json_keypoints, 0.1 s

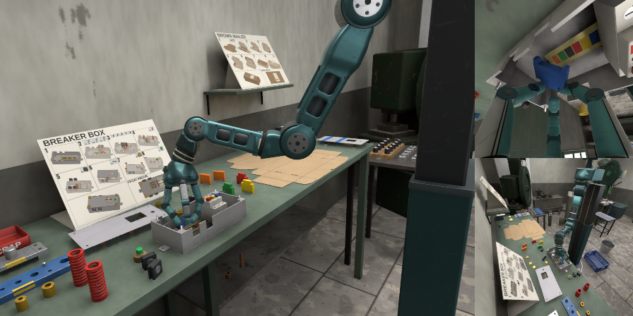R 423 290 62, -34 26 -90, -89 -40 21, 22, tips 0 -25 152, 16 9 152, -12 7 150. Base. Camera -150 811 433, 58 -77 -27, -81 -59 -6
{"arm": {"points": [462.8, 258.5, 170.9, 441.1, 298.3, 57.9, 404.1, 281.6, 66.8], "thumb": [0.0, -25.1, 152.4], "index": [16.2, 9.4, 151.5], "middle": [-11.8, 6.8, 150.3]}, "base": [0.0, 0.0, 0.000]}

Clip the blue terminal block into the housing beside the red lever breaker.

{"arm": {"points": [464.0, 257.4, 180.5, 435.0, 294.2, 69.2, 410.9, 284.1, 75.4], "thumb": [0.0, -20.2, 150.4], "index": [12.3, 6.4, 149.6], "middle": [-11.7, 6.3, 150.3]}}
